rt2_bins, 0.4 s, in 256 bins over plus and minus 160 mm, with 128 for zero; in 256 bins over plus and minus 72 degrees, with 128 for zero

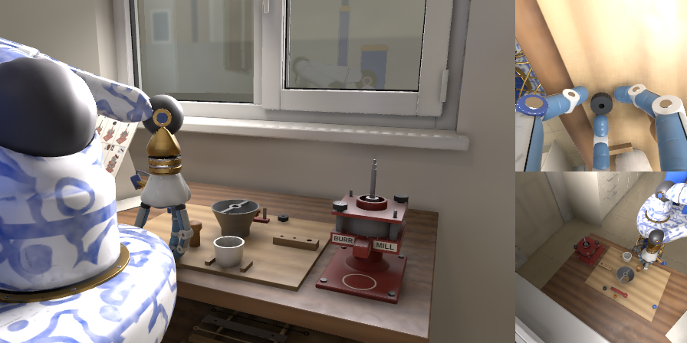R 376 84 24, 0 0 -100, 72 -69 0, 34, tips 0 -25 147, 22 13 147, -22 12 146. Camera -244 -387 352, 89 41 -23, 42 -91 0

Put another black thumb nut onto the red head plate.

0 128 128 128 128 128 128 244 128 135 128 120 123 128 135 124 128
